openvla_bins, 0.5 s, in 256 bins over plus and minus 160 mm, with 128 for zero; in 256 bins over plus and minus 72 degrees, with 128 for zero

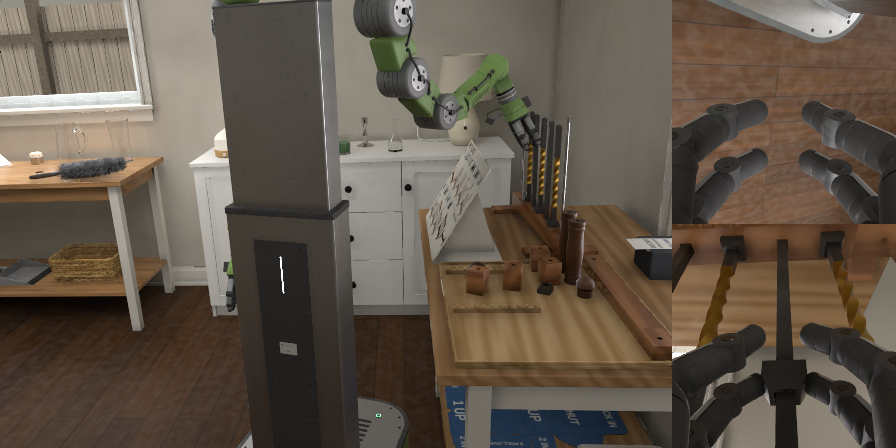R 599 -252 1856, 50 83 25, 5 -32 95, 21, tips 18 -19 147, 18 18 147, -18 20 147, -18 -20 147. L -300 251 1824, -6 100 -3, -1 -3 -100, 20, tips 18 18 146, 18 -18 146, -18 -18 146, -18 18 146. Base. Camera 1402, -5 -95 -31

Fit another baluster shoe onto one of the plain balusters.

132 202 153 128 125 133 43 128 128 128 128 128 128 128 128 128 128 128 128 128 128 128 128 128 128 41 128 128 128 128 128 128 128 128 128 128 128 128 128 128 128
